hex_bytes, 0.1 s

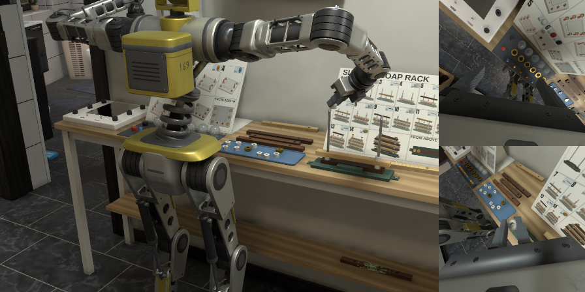R 336 445 1486, -37 67 64, 86 0 50, 18. L -317 356 1921, 0 100 0, 100 0 -2, 110. Base. Camera 670, -1 36 93, 100 4 0

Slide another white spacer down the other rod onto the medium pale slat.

8028017F2800800800DDF800800800800800800000800800800
